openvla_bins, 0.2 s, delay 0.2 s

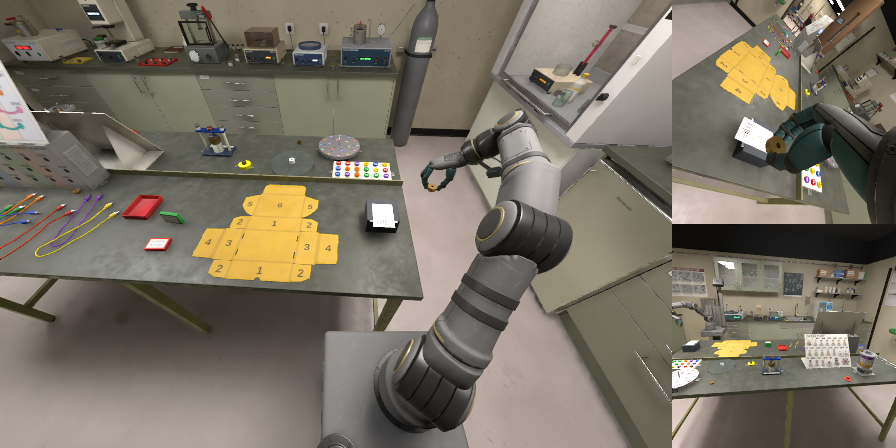R 283 -112 656, -5 63 77, -93 -30 19, 20, tips 13 22 104, 20 55 105, 6 54 105. Base. Head 0 50. Camera 687, 0 -64 -77

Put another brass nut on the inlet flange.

128 128 128 128 128 128 17 128 125 130 129 129 128 128 130 129 129 103 142 128 128
